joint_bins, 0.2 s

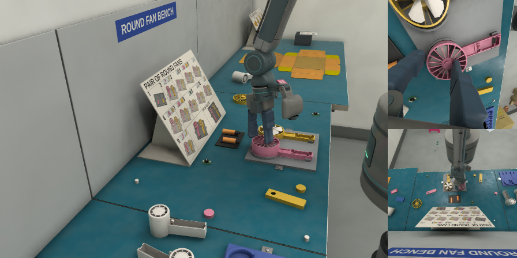R joints -2 47 116 13 29 -73, 457 43 60, -19 10 -98, -87 44 22, 57. Torso joints 256. Base. Camera 203 977 594, 43 -77 -46, -88 -48 -3

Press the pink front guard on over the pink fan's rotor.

130 120 129 126 135 132 163 128 128 128 128
